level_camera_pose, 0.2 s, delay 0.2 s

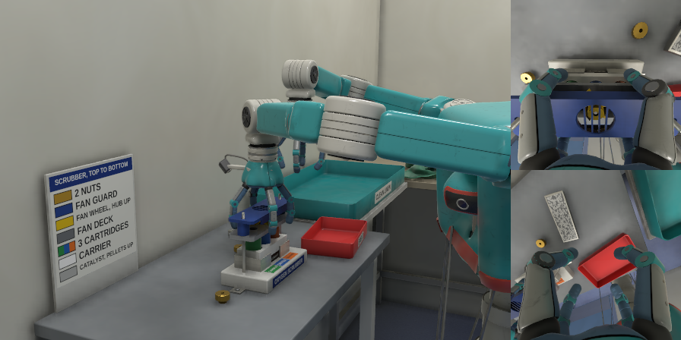R 104 265 1379, 0 100 0, 98 0 -21, 69, tips 0 -41 123, 41 0 123, 0 41 123, -42 0 123. L 12 338 1156, -1 100 0, -32 0 95, 102, tips 0 57 123, 57 0 123, 0 -58 124, -58 0 124. Base. Camera 1251, 0 20 98, 100 1 0
R526566595500600500598500479069t500500500i500500500m500500500r500500500 L503585539499600500468500595102t500500500i500500500m500500500r500500500 B500500500

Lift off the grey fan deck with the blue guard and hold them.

L503589539499600500468499595102
